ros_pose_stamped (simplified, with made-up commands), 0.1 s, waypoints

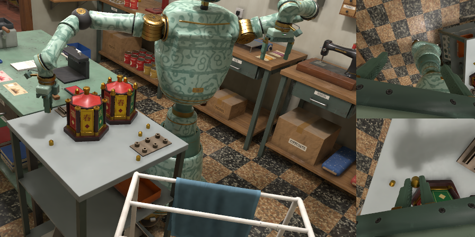R 226 -704 115, 0 -1 -100, -94 35 -1, 16. L 353 239 408, 0 1 -100, 0 -100 -1, 110. Base. Camera 1551 -660 852, -80 33 -50, 31 94 13
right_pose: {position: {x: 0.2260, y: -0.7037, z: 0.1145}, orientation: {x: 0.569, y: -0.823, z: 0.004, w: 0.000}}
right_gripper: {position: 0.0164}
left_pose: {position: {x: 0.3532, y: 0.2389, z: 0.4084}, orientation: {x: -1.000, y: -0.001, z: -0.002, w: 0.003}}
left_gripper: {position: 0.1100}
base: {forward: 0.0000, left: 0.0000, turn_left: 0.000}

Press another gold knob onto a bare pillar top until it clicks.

right_pose: {position: {x: 0.2280, y: -0.6707, z: 0.1766}, orientation: {x: 0.572, y: -0.820, z: -0.002, w: 0.001}}
right_gripper: {position: 0.0004}
left_pose: {position: {x: 0.3534, y: 0.2393, z: 0.4083}, orientation: {x: -1.000, y: 0.000, z: 0.000, w: 0.000}}
base: {forward: 0.0001, left: -0.0001, turn_left: 0.001}
